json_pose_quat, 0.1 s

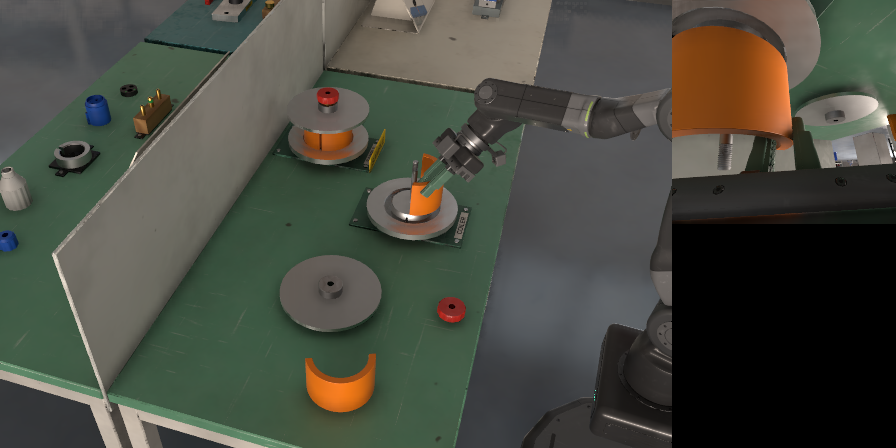R 604 -70 125, 54 46 -71, -65 76 0, 15. Base. Camera 339 1075 1033, 28 -70 -66, -93 -37 0
{"arm": {"position": [0.604, -0.070, 0.125], "rotation": [0.358, -0.320, 0.867, 0.132], "gripper": 0.015}, "base": [0.000, 0.000, 0.000]}

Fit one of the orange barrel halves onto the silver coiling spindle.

{"arm": {"position": [0.606, -0.070, 0.112], "rotation": [0.358, -0.315, 0.870, 0.126], "gripper": 0.001}}
